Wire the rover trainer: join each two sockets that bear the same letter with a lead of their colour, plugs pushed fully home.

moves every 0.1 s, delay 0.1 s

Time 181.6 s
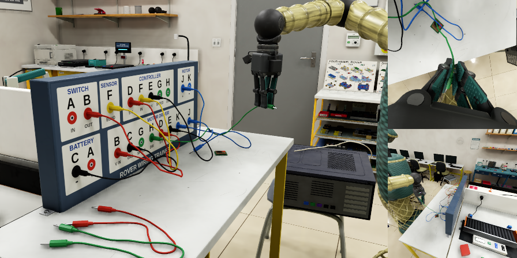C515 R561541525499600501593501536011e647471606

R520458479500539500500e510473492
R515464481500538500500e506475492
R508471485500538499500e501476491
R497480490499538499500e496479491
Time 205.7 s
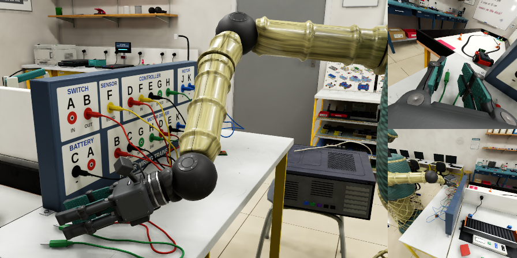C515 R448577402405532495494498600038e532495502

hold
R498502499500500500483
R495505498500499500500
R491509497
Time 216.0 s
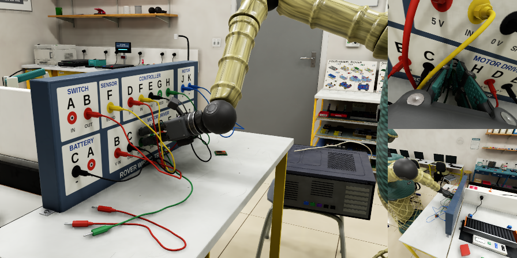C515 R472565499417532545547498588022e558463550

hold
hold
hold
hold
hold
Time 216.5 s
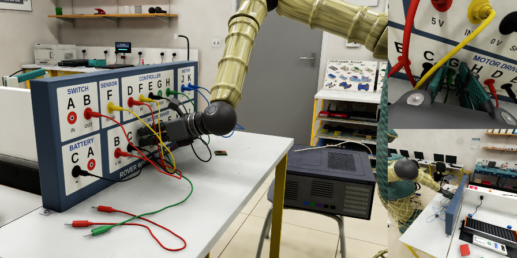C515 R472565499417531545547498588024e558464550

hold
R500499499
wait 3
R508499496
R518497491
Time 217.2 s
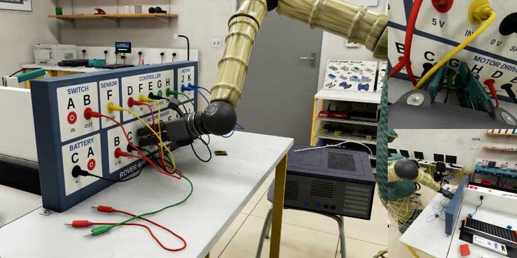C515 R472565499417531545547498588024e558463550

R531494483e500493494
R542492477e499490492
R548491474e497493490
R549490473e495495489
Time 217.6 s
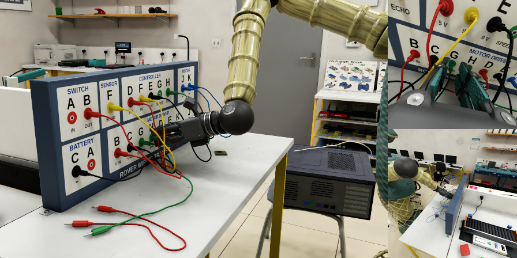C515 R487562491416532545547498588024e558460547

R547491472500499500500e494496487
R544491470500498500500e492497484
R535492468500494500500e492496483
R523493466500490500500e494494484
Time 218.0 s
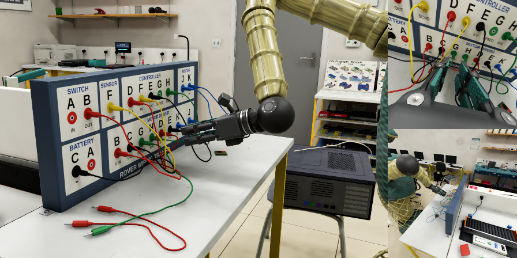C515 R507558479415532542544499590024e555458541

R511494464501486500500e496491484
R504495462501482500500e498489486
R500495461500480500500e501487489
R499496461500480499514e502488492
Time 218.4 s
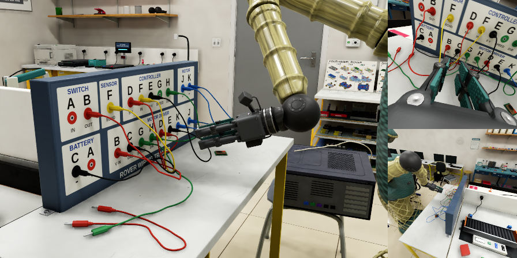C515 R511555463408531522523498597024e554454535

R500499463500480499500e502492494
R502502465499480500500e501495496
R505508469499480500500
R507513472500480500500
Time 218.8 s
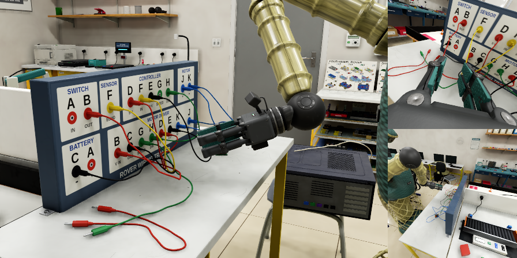C515 R512556447405532495494498600038e554452533

R509517477500481500500
R508519482500484500500e495512502
R499518483500488500500e493512499
R487516483500492500500e492512496
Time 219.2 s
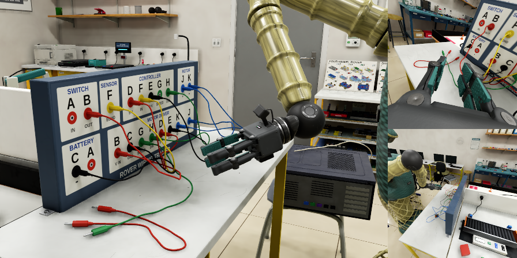C515 R515563438409532472470498595038e552457533

R472514483500495500500e492510492
R460512483e491509488
R455510482e489509485
R453510481e488510482
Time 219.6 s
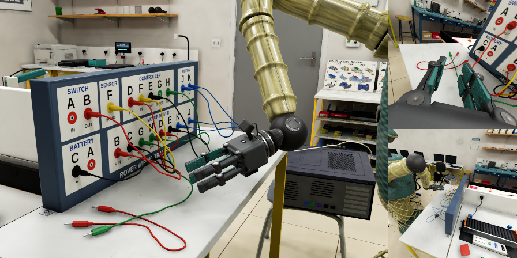C515 R501569431411532467464497593038e547461527

R452510481e489510483
R453510481e489512482
R454509481499500500500e489513482
R457508482e490513483
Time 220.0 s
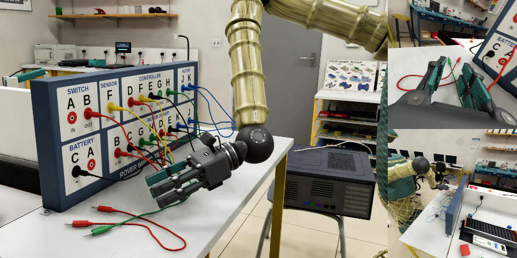C515 R481574422411532466464498593038e542467519

R464507485e492510486
R471505489
R481504493
R489503496
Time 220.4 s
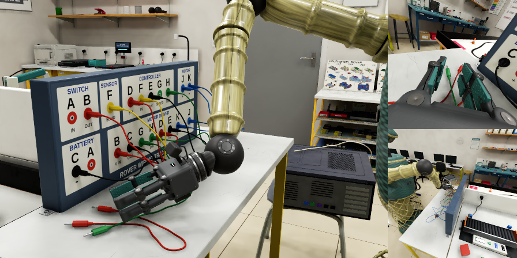C515 R466577416411531466464498593038e539472514

R495500499
hold
hold
hold
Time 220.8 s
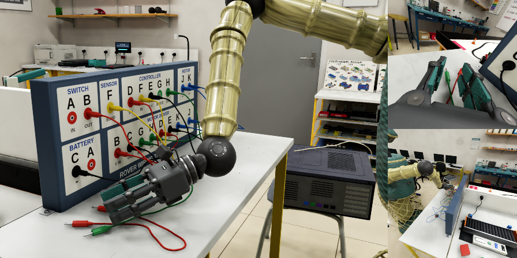C515 R464577416411532466464498593038e539472514

R497502499500500500489
R494504497
R490508495
R488511495
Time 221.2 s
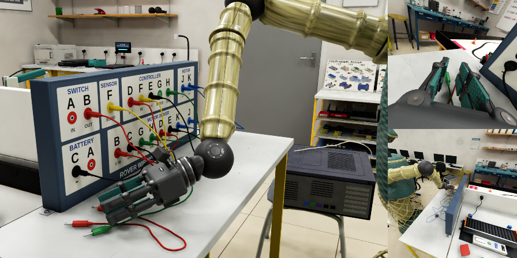C515 R461579415411532466464498593027e538474512

R491511496500500499500
R496509498
R499505500e498503495
R501503500e499500496
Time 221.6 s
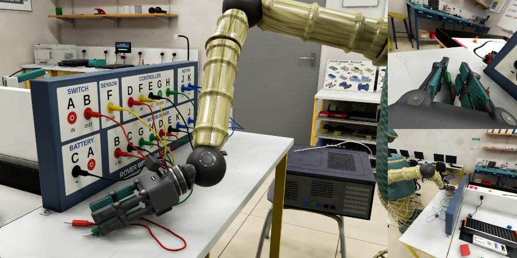C515 R459583414412532466464498593026e537478511

Re500500499
R500501500
R500501500500500500473
hold
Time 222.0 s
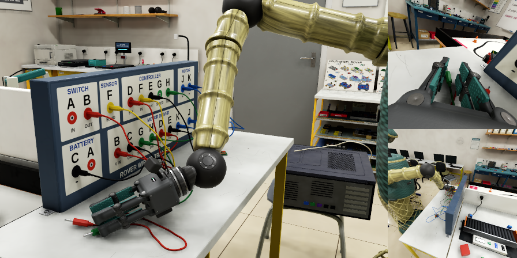C515 R459583414411532466464498593026e537478510

hold
hold
hold
hold
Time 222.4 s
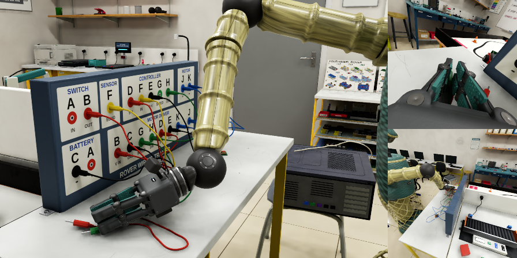C515 R459583414411532466464498593012e537478510

R501498499
R502493498
R508483496
R517471492e507472497
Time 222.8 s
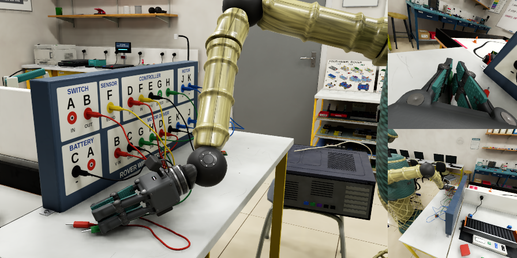C515 R460580413412532466464498593012e537475511

R526462488e510463494
R532458486e512460493
R534459491500502500500e514461495
R534462501500504500500e516463500
